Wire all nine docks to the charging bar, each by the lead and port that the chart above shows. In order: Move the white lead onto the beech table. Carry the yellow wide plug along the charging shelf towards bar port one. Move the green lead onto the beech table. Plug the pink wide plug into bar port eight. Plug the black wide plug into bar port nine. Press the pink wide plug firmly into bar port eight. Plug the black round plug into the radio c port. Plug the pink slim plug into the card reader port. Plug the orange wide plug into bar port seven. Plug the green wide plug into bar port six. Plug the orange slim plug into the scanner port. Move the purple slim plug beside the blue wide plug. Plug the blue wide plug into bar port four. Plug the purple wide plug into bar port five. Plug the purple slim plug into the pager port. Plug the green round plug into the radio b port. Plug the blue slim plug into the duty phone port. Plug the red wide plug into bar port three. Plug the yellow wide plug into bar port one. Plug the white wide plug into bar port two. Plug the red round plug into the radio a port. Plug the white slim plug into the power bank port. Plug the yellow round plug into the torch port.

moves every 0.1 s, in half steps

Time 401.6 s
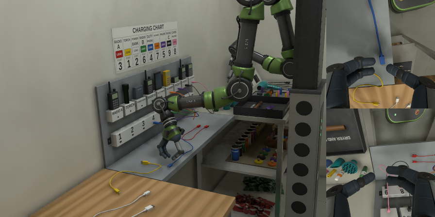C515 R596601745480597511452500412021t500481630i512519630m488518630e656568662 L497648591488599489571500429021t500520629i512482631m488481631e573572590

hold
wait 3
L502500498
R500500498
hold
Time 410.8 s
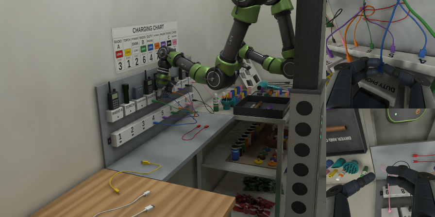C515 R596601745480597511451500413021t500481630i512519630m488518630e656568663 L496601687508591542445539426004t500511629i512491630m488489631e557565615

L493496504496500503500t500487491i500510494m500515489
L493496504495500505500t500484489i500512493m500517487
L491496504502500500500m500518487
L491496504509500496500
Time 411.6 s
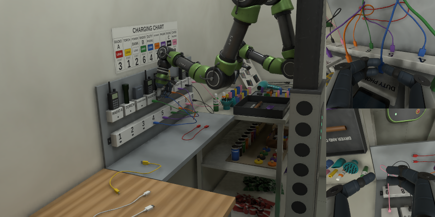C515 R597600745480597511451500413021t500481630i512519630m488518630e656568663 L495601687508591540445538426004t500511629i512491630m488489631e557565616

hold
hold
hold
L494498501
L498498500
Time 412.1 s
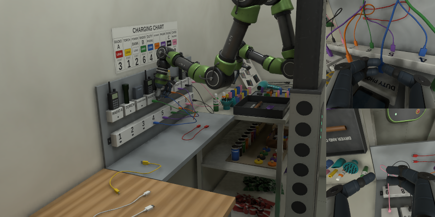C515 R596601745480597511451500413021t500481630i512519630m488518630e656568663 L495601687509591541445539426004t500511628i512491630m488489631e556564616

L502498498
L504498497
hold
hold
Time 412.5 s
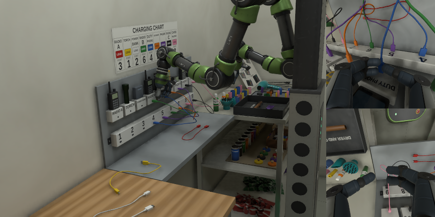C515 R596601745480597511451500413021t500481630i512519630m488518630e656568663 L495601687508591542445539426004t500511628i512492630m488489631e557565615

Lt500486491i500511493
Lt500489494i500508495m500515489
hold
Lt500492496i500506497m500512492
L502498498t500497499i500502499m500504498
L500498498t500501500i500499500m500499500
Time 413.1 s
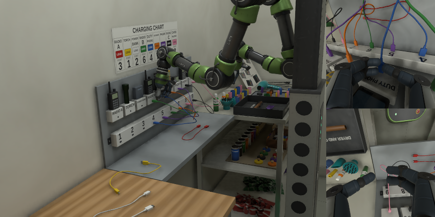C515 R596601745480597511451500413021t500481630i512519630m488518630e656568663 L495601687508591542445539426004t500511629i512491630m488489632e557565615

Lt500502500i500498500m500498500
Lt500504500i500496500m500496500
L502498498500500502500t500505500i500495500m500495500
L502498498503500504500t500506500i500492500m500493499
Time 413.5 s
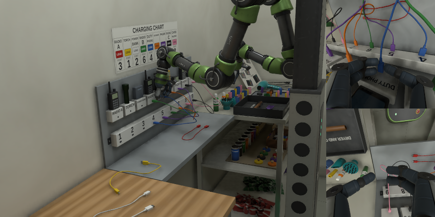C515 R596601745480597511451500413021t500481630i512519630m488518630e656568663 L495601687508591542445539426013t500516629i512487630m488485632e557565615

L505494493504500507500m500495499
L506486491506500509500
L509478484507500515500t500501501m500499500
L512472479510500516500
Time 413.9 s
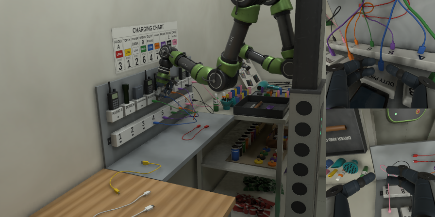C515 R596601745480597511451500413021t500481630i512519630m488518630e656568663 L495599686502589545442538428021t500519629i512482630m488481631e559566613

L515470474510500520500
L517472474510500518500
L514480481509500514500
hold
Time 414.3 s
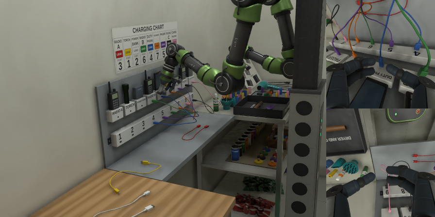C515 R596601745480597511451500413021t500481630i512519630m488518630e656568663 L497594682493586550439536430021t500519630i512482630m488481631e565569606

L504496497
L502500500500500500500
hold
L504498499
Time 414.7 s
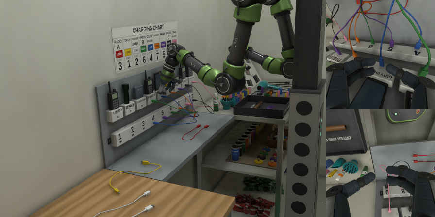C515 R596601745480597511451500413021t500481630i512519630m488518630e656568663 L497594682493586550438536430021t500519630i512482630m488481631e566569606

L516496497
L530492496
L556488494
L581484497500502500500
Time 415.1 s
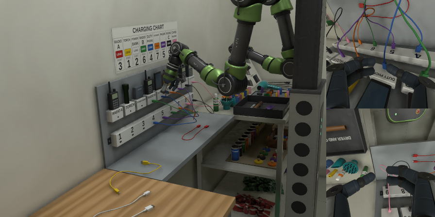C515 R596601745480597511451500413021t500481630i512519630m488518630e656568663 L503593682493586550438536430021t500519630i512482630m488481631e568570604

L613488503498506500500
L633494511496514503500
L647506518495524505500
L649518526495536507500
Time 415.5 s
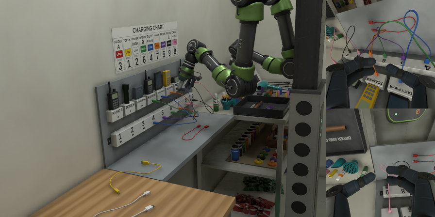C515 R596601745480597511451500413021t500481630i512519630m488518630e656568663 L526593684495587549432533435021t500519630i512482630m488481631e576572598

L644532533494548509500
L639546538492560512500
L629564542489574515500
L620580544485586517500
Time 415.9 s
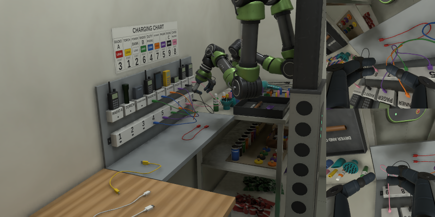C515 R596601745480597511451500413021t500481630i512519630m488518630e656568663 L547600690503589545413525457021t500519630i512482630m488481631e581572593

L604596546484598520500
L585610545484606520500
L560624543484610522500
L535632540484608522500
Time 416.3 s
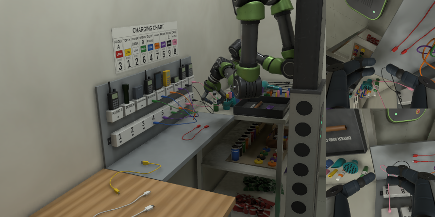C515 R596601745480597511451500413021t500481630i512519630m488518630e656568663 L563621698515595526403510520021t500519630i512482630m488481631e581572594

L504636538488592519500
L477632536491570514500
L456614534496542509500
L449590529
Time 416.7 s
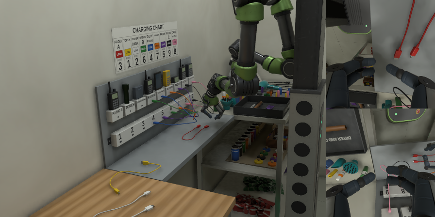C515 R596601745480597511451500413021t500481630i512519630m488518630e656568663 L561640703516598514416506554021t500519630i512482630m488481631e580571602

L452560522
L462538516
L477520509
L490508502
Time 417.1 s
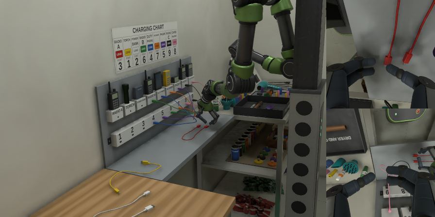C515 R596601745480597511451500413021t500481630i512519630m488518630e656568663 L554649707516598514418505557021t500519630i512482630m488481631e578570608

hold
hold
hold
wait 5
L496502501500506502500
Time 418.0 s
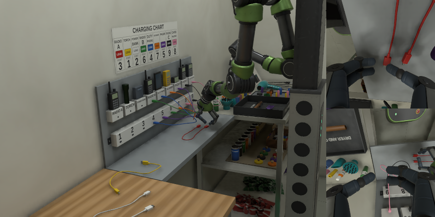C515 R596601745480597511451500413021t500481630i512519630m488518630e656568663 L554649707515598514418505556021t500519630i512482630m488481631e578570608

L489506506502512502500
L486510509502518502500
L486512511502518502500
L491518506502514502500
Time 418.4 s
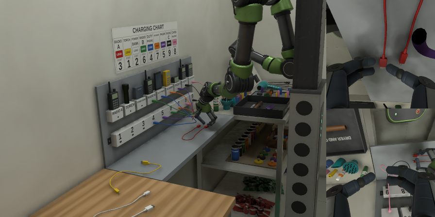C515 R596601745480597511451500413021t500481630i512519630m488518630e656568663 L552651709516598514423504564021t500519630i512482630m488481631e577570610

L496524503
L500528498
L502524498
L502516498
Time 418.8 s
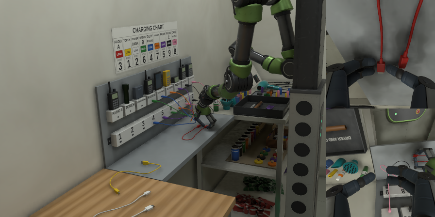C515 R596601745480597511451500413021t500481630i512519630m488518630e656568663 L551655709516598514425503566020t500518629i512482630m488481631e576569612

hold
Lt500502501
Li500499501
hold
Lt500498502i500503502m500504500
Lt500497501i500504501m500505500
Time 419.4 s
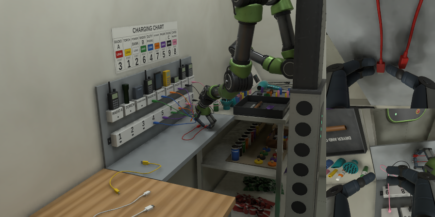C515 R596601745480597511451500413021t500481630i512519630m488518630e656568663 L551655709515598514425502566019t500518628i512482630m488482631e576569612

Lt500496501m500505500
L503510495t500496501i500504501m500505500
Lt500501501i500499501m500502500
Lt500498498i500502499m500503498
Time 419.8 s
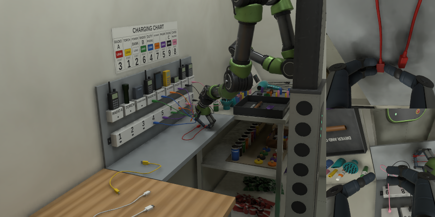C515 R596601745480597511451500413021t500481630i512519630m488518630e656568663 L551655710515598515425502566013t500515629i512485630m488486631e576569612

Lt500494496i500505498m500506496
Lt500490494i500507497m500508495
Lt500491496m500507497
hold
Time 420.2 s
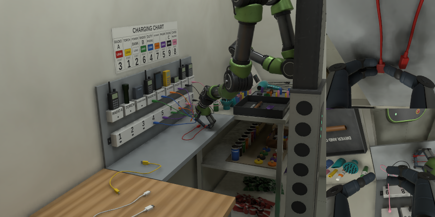C515 R596601745480597511451500413021t500481630i512519630m488518630e656568663 L551656710516598514425502566011t500515627i512486628m488487630e576569612

hold
Lm500507497
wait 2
L507500494
L515492493500498500500
L529480490502492500500
